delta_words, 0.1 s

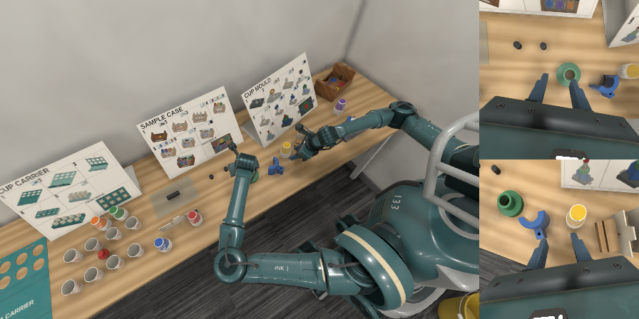R 174 823 516, -40 88 24, 50 -1 86, 45. L -58 799 435, -13 91 40, 95 0 31, 42. Base. Camera 936, -7 85 52, 100 8 0

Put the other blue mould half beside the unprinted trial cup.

R left 36 down 7 near 28 ccw 2 tipleft 1 L right 0 B500500500
